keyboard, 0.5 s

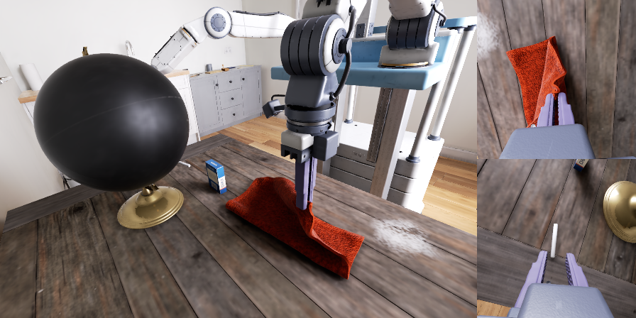R -265 298 748, 23 89 -40, -58 -21 -79, 27. L 94 258 315, 0 100 0, -77 0 -63, 5. Camera 381, -4 46 88, 100 9 0

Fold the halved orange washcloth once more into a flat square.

R> d68 r13 s17 i7 e4 x3 L> x5
